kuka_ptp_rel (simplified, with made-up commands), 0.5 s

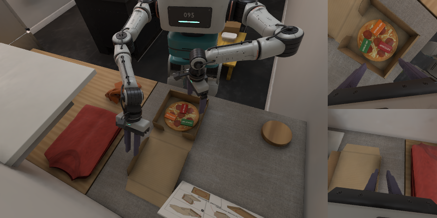R joints 88 5 -95 39 72 -65 48, 739 -119 72, 46 -7 -88, -15 -99 0, 30. L joints 96 30 -98 105 94 -84 21, 423 93 77, 0 0 -100, -81 -59 0, 120. Torso joints 335. Base. Camera 955 175 770, -53 -26 -81, -29 95 -11

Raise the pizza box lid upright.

R: PTP_REL {A1 -5.33, A2 -4.54, A3 0.81, A4 -8.83, A5 -1.27, A6 5.04, A7 -4.01}
L: PTP_REL {A1 -1.42, A2 0.13, A3 -0.88, A4 -0.18, A5 -1.59, A6 1.05, A7 1.01}
